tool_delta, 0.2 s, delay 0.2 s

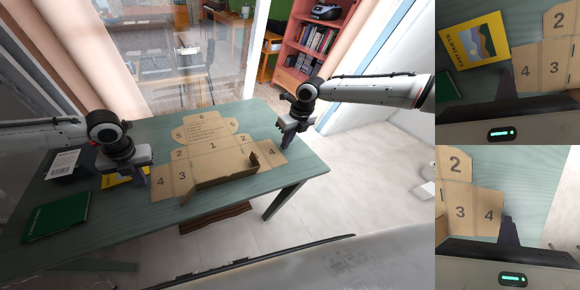R 288 471 411, 5 100 2, 95 -6 30, 0. L -261 471 239, -5 100 -1, 95 5 30, 0. Base. Head -12 49. Camera 1297, 0 75 66, 100 0 0

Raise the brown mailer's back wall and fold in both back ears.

R500493517500499500500 L500506517501499500500 B500500500 E500500
